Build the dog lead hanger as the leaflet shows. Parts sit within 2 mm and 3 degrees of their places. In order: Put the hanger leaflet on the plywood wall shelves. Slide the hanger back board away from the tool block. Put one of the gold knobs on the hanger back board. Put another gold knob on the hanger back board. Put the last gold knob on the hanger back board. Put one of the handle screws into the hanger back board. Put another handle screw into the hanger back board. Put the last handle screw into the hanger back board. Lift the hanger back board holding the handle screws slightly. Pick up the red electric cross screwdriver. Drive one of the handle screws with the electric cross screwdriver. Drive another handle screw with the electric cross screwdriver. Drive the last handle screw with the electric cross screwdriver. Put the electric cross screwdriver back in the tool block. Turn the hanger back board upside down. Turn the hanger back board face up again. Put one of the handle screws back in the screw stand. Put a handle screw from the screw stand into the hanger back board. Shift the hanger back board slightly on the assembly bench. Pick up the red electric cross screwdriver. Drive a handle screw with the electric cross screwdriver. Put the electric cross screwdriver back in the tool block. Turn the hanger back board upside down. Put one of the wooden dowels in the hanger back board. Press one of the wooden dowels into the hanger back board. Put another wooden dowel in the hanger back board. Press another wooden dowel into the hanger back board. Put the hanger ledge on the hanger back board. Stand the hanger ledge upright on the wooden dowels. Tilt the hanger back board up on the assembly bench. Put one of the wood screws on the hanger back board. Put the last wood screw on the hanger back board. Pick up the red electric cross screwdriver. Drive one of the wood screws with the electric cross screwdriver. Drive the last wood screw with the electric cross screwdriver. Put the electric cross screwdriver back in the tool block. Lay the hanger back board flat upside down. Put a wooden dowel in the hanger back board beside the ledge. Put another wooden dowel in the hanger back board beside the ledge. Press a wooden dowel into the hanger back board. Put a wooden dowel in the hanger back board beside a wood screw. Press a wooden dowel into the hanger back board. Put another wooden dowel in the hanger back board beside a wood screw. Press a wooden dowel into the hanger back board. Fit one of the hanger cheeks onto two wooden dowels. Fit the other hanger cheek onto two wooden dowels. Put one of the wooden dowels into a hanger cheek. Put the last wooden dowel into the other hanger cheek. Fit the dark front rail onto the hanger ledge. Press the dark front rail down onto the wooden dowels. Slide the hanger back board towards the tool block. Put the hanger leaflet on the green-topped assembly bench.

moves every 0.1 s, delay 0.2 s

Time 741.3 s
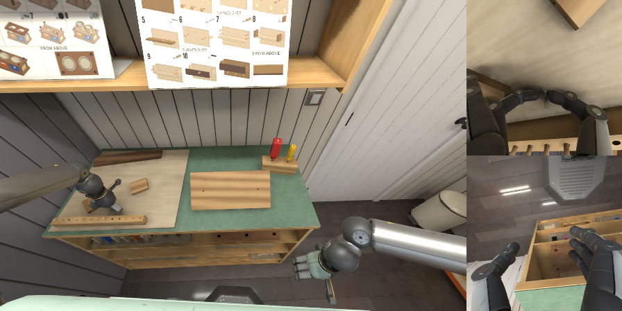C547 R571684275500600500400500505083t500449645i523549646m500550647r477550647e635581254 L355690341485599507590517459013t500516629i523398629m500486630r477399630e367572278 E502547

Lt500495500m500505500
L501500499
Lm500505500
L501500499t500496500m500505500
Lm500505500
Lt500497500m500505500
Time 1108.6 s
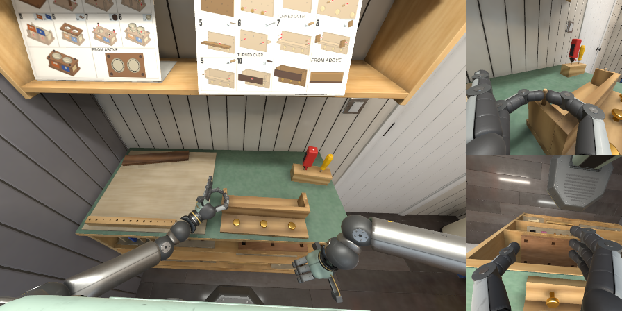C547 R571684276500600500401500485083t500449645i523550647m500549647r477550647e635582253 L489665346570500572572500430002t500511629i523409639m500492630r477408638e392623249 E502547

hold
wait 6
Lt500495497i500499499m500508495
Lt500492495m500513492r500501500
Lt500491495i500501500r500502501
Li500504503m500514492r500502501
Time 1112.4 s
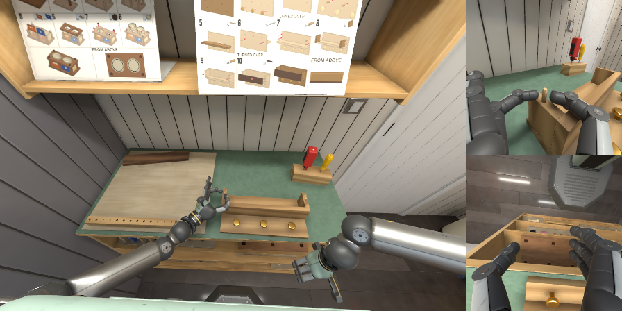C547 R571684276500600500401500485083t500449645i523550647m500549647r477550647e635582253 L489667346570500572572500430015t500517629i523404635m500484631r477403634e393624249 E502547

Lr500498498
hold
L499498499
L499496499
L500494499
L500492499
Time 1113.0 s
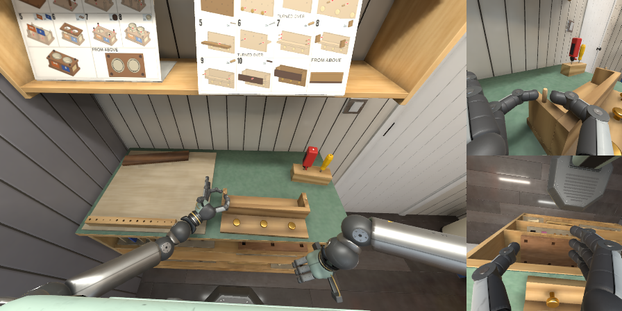C547 R571684276500600500401500485083t500449645i523550647m500549647r477550647e635582253 L489666346570500572572500430016t500518629i523397629m500484631r477399631e393624249 E502547

L499490499
L499488499
L500489499
L500489499
L499492499
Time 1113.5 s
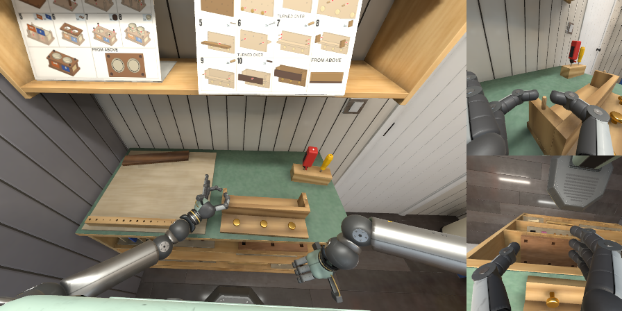C547 R571684276500600500401500485083t500449645i523550647m500549647r477550647e635582253 L489662346570500572572500430016t500518629i523397629m500484631r477399631e391622248 E502547

hold
hold
L500499499
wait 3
L500498500500504500500t500499500m500501500
L500496500499508501500
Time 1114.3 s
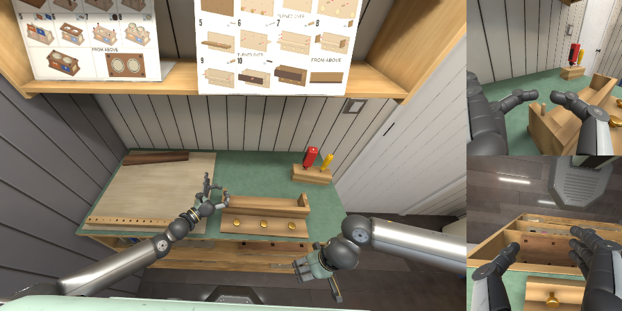C547 R571684276500600500401500485083t500449645i523550647m500549647r477550647e635582253 L489659346570500572572500430016t500518629i523397629m500484631r477399631e389622248 E502547

L499494501499512502500
L500493501500516503500
L500494501500517505500e487480527
L501493500500517506500
L501493500500517506500
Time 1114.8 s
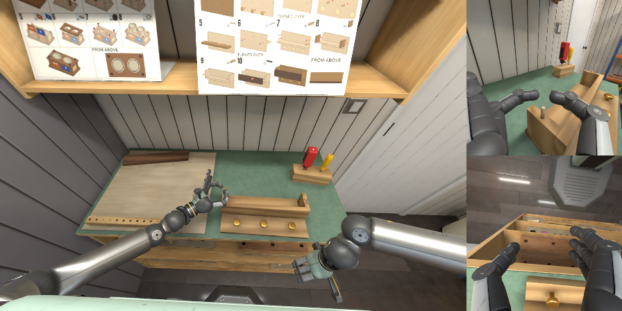C547 R571684276500600500401500485083t500449645i523550647m500549647r477550647e635582254 L489657346581503559559501419014t500517629i523397629m500485631r477399631e385617255 E502547

L500494501500517507500
L500495501501517508500
L501494501502517509500
L501495500502516510500
L501496500502515511500
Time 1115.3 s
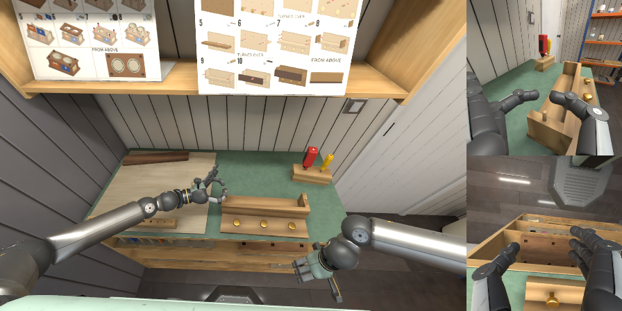C547 R571684276500600500401500485083t500449645i523550647m500549647r477550647e635582253 L490655347593512534534506406014t500517629i523397629m500485631r477399631e381606269 E502547

L501497500502514511500
L501496500503514511500
L501497500504514512500
L501498501504513513500
L501499501504512514500
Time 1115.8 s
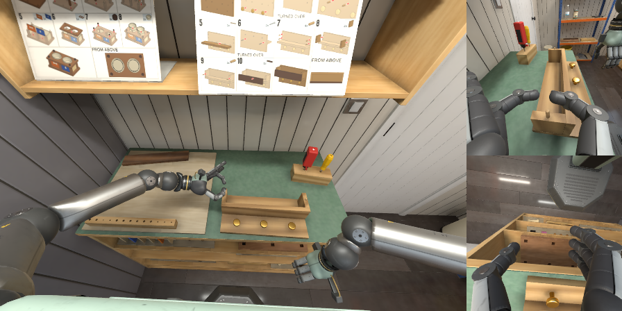C547 R571684276500600500401500485083t500449645i523550647m500549647r477550647e635582253 L491654347595529508505514401014t500517629i523397629m500485631r477399631e383597283 E502547

L501499500504512514500
L501499500505512514500
L501500500505511515500
L501500500505510515500e516478523
L501501500506509515500
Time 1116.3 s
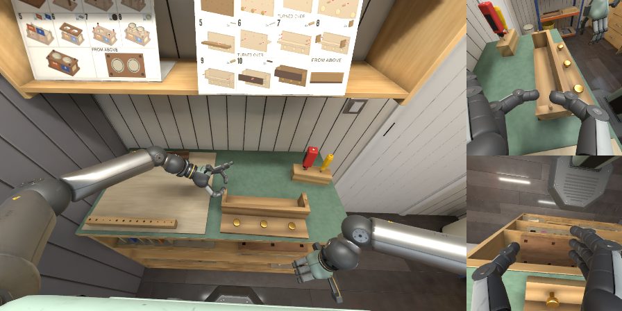C547 R571684276500600500401500485083t500449645i523550647m500549647r477550647e635582253 L491654347584554489475519405014t500517629i523397629m500485631r477399631e389586296 E502547

L501501500506509515500
L501502499506508515500
L500502500506507515500
L500502500506507516500
L501503500507506516500
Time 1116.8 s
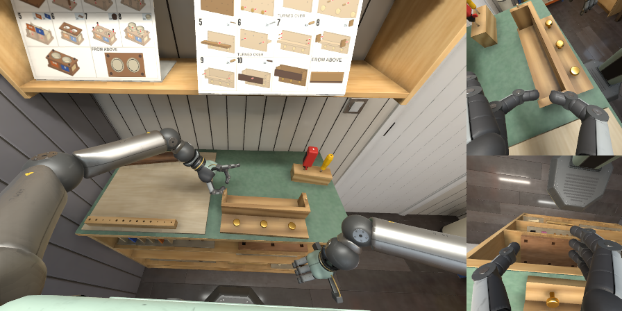C547 R571684276500600500401500485083t500449645i523550647m500549647r477550647e635582253 L491655347563576483454519413014t500517629i523397629m500485631r477399631e397576306 E502547

L501503499507506516500
L500503499507505516500
L500503500507505517500
L501503500507504516500
L501503500508503516500e531487512
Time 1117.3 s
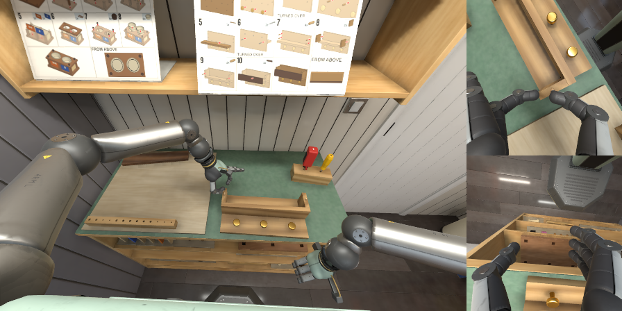C547 R571684276500600500401500485083t500449645i523550647m500549647r477550647e635582253 L491657348539591487441514421014t500517629i523397629m500485631r477399631e408569313 E502547

L500503499507503515500
L500502499507502513500
L499502499505501510500
L499501499503501507500
hold
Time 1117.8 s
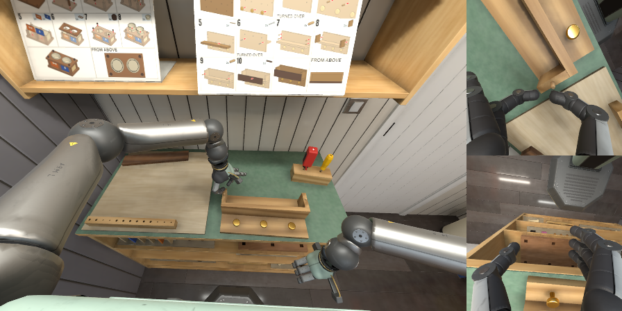C547 R571684276500600500401500485083t500449645i523550647m500549647r477550647e634582253 L490660349509600499433505426014t500517629i523397629m500485631r477399631e422563319 E502547

L499500499501500501500
hold
hold
hold
hold
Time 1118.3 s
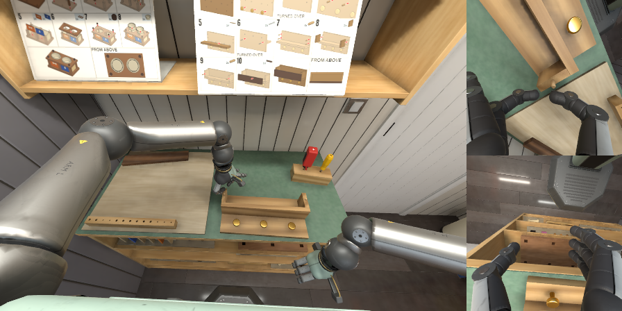C547 R571684276500600500401500485083t500449645i523550647m500549647r477550647e635582253 L490660349502600503432503427014t500517629i523397629m500485631r477399631e427563319 E502547

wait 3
L499506498
L500512496
L499513497
L498510499
L498510499
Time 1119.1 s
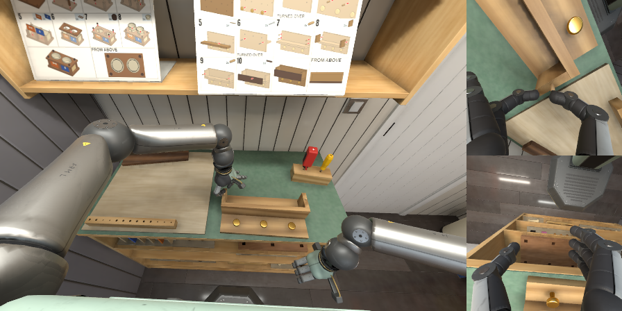C547 R571684276500600500401500485083t500449645i523550647m500549647r477550647e635582253 L491664348502600502432503427014t500517629i523397629m500485631r477399631e427565319 E502547

L498512499
L498513500t500501502
L498513500
L498511500t500502504
Lt500503505
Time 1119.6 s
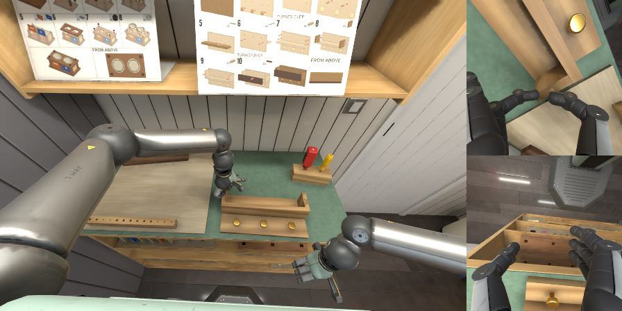C547 R571684276500600500401500485083t500449645i523550647m500549647r477550647e635582254 L490668349502600502432503427012t500515626i523397629m500485631r477399631e428567320 E502547

L498507501t500503506
Lt500504507
hold
Lt500505508
Lt500505508
hold
Lt500506509
L498506500
L499497500t500507509
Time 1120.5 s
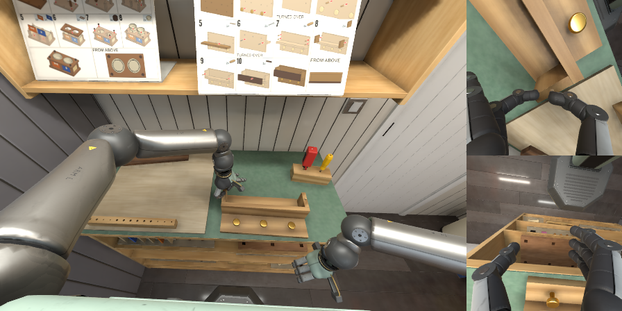C547 R571684277500600500401500485083t500449645i523550647m500549647r477550647e634582254 L490669349502600502432503427012t500515627i523397629m500485631r477399631e428568320 E502547

L499488500
L499478499
L498470498t500501499e495481502
L489465497500497500500t500497495e490470502
L477465497500493500500t500496494e482461500
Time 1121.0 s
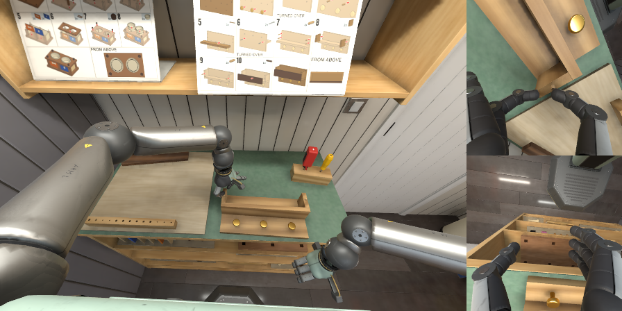C547 R571684276500600500401500485083t500449645i523550647m500549647r477550647e634582252 L490663348502600502432503427018t500521635i523397629m500485631r477399631e427565319 E502547

L463468498499489500500e471460495
L451472499499485500500e463465490
L446476498499484500500e458474485
L446476498499484500500e460474482
L447476497499484501500e462479480
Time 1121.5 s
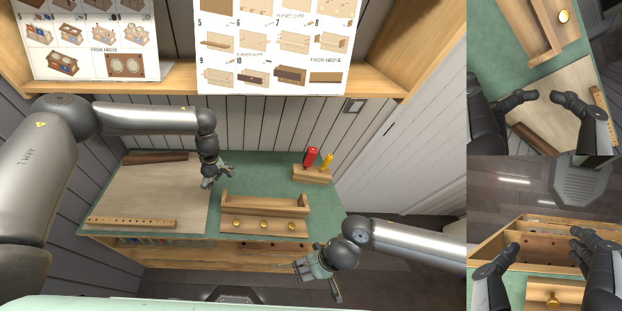C547 R571684276500600500401500485083t500449645i523550647m500549647r477550647e634582253 L479648348502600502442503419015t500517630i523397629m500485631r477399631e413547317 E502547

L448474498499484501500e465484479
L448476497498484501500e467482477
L447475497499484500500e470481475
L448474498499484500500e470486474
L450477497499485501500e474493476
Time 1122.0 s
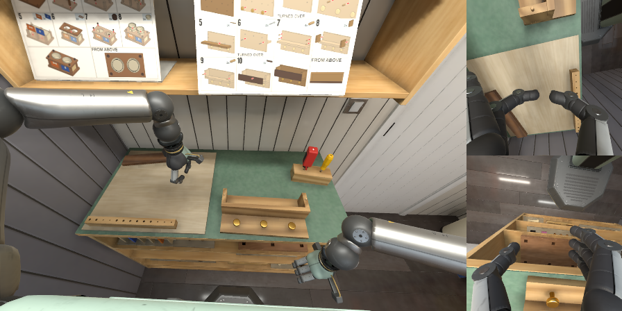C547 R571684276500600500401500485083t500449645i523550647m500549647r477550647e635582253 L448633347501600501471501404014t500517629i523397629m500485631r477399631e392535306 E502547

L455479498499486501500e481490479
L462482498499488501500e487487482
L473486499500492501500e492491488
L483491499500495501500e495496493
L492496499
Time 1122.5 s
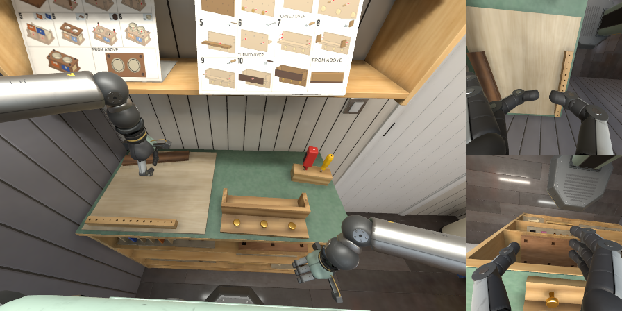C547 R571684276500600500401500485083t500449645i523550647m500549647r477550647e635582253 L423622347501600500498500400014t500517629i523397629m500485631r477399631e379528292 E502547

L498498499500499500500
hold
hold
hold
hold
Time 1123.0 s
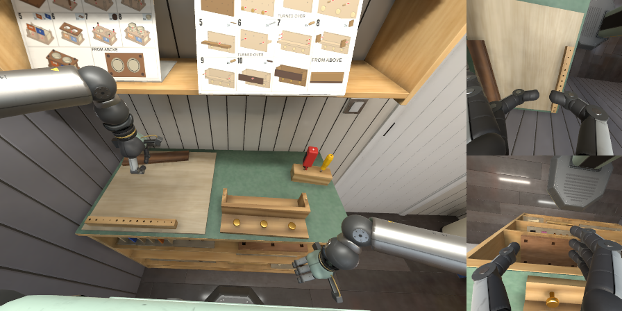C547 R571684276500600500401500485083t500449645i523550647m500549647r477550647e635582253 L418619347500600500503500400014t500517629i523397629m500485631r477399631e377527290 E502547

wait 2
L501499499
Lt500508508i500505504m500492507r500502502
Lt500526517i500513510m500473516r500510508
L500500498t500545517i500522514m500456517r500520513
Lt500549509i500519512m500451509r500524514
Li500516508m500466500r500518509
Lt500521497i500510504
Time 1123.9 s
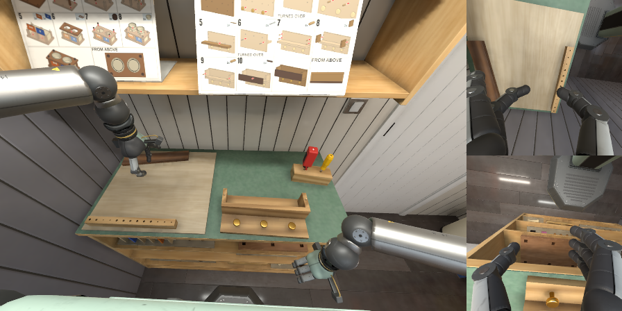C547 R571684276500600500401500485083t500449645i523550647m500549647r477550647e635582253 L419619347500600500503500400059t500537645i523409638m500461647r477408638e377527290 E502547

Lt500510497m500494498
hold
R500500499
R500503499 L500502499
R500508499e499508501 L500507499e502508502
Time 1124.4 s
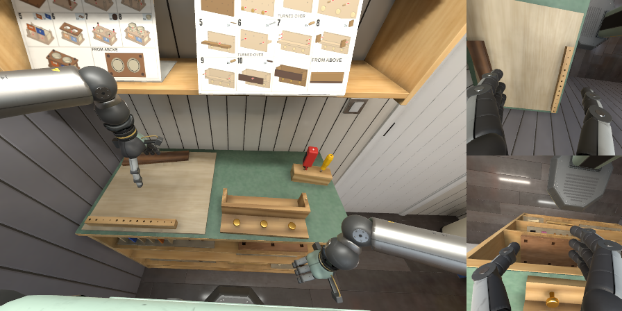C547 R571684276500600500401500485083t500449645i523550647m500549647r477550647e635582253 L419620346500600500503500400126t500574645i523426646m500427647r477425647e377528290 E502547

R500513499e500515501 L500513499e502514502
R500517499e500520501 L500518499e502519501
R500521500e500522501 L500521499e501522502
R500526499e499524501 L500526498e501524503
R500526499e499524501 L500525498e501524503
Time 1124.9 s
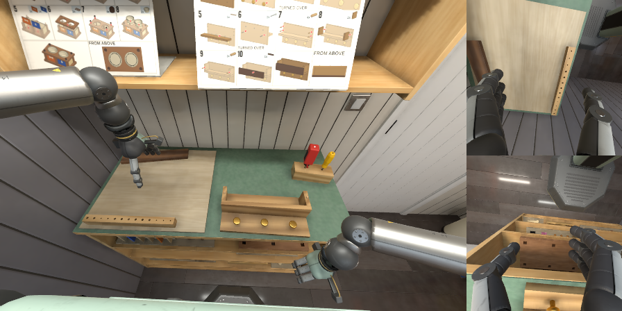C547 R571684276500600500401500485083t500449645i523550647m500549647r477550647e635582253 L419620347500600500503500400126t500575645i523426646m500426647r477425647e377527290 E502547

R500523499e499523501 L500522499e501523502
R500520499e500521500 L500519499e501521502
R500518499e500519500 L499518499e501519502
R500517499e500518501 L500517499e502518502
R500519499e500520501 L500519499e502519502
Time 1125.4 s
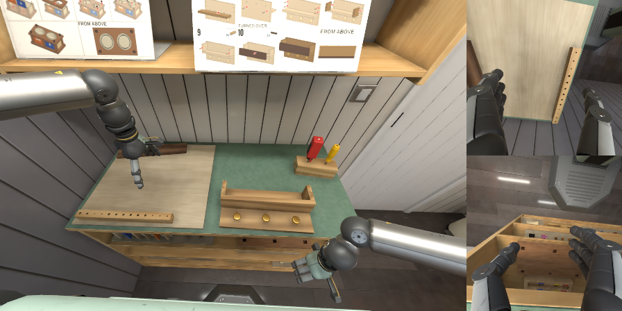C547 R571686276500600500401500485083t500449645i523550647m500549647r477550647e635583253 L419621347500600500503500400126t500575645i523426646m500426647r477426647e377528290 E502547

R500519499e500521501 L500519499e502520501
R500522499e500523501 L500522498e501523502
R500520499e500521501 L500520499e501522502
R500519499e500520501 L500519499e501521502
R500520499e500521501 L500519499e502520502
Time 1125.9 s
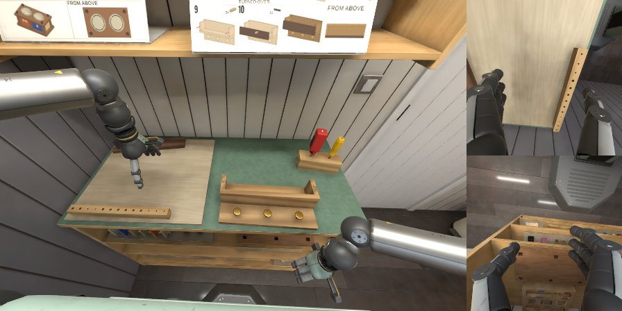C547 R571686276500600500401500485083t500449645i523550647m500549647r477550647e635583253 L419621347500600500503500400126t500575645i523426646m500426647r477426647e377528290 E502547

R500521499e499522501 L500521499e502521502
R500522499e499523501 L500522499e501522502
R500520500e500521501 L500520499e501521501
R500520500e500521501 L500519499e501521501
R500519499e500521501 L500519498e501521501
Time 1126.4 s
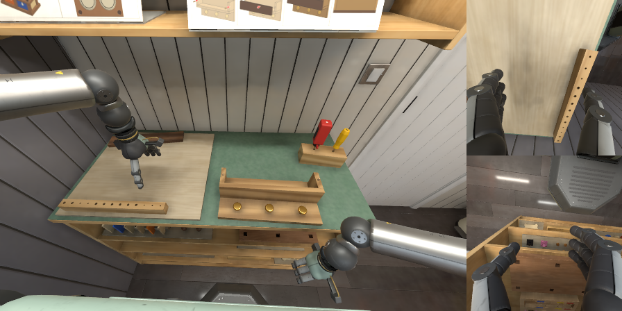C547 R571686276500600500401500485083t500449645i523550647m500549647r477550647e635584253 L419621347500600500503500400126t500575645i523426646m500426647r477426647e377529290 E502547

R500518499e500521501 L500518498e501521501
R500515499e501519501 L500514499e501519501
R500509500e500513501 L500509500e502512501
R500505499 Le502506502
R500501499
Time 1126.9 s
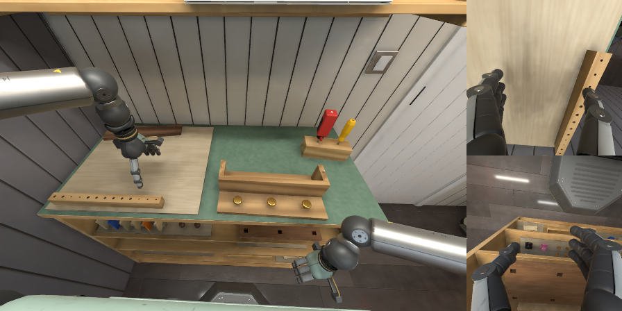C547 R571685276500600500401500485083t500449645i523550647m500549647r477550647e635582253 L419620347500600500503500400126t500575645i523426646m500426647r477426647e377528290 E502547

hold
hold
hold
B499505495
B498516485
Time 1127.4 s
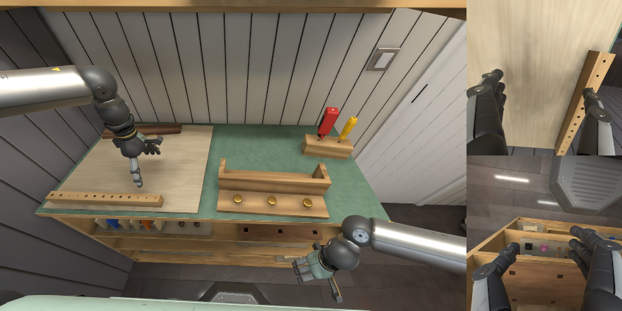C547 R571684276500600500401500485083t500449645i523550647m500549647r477550647e635582253 L419619347500600500503500400126t500575645i523426646m500426647r477426647e377528290 E502547

L498500498 B498529472
B497542461
B496552452
B496558446
B497563440
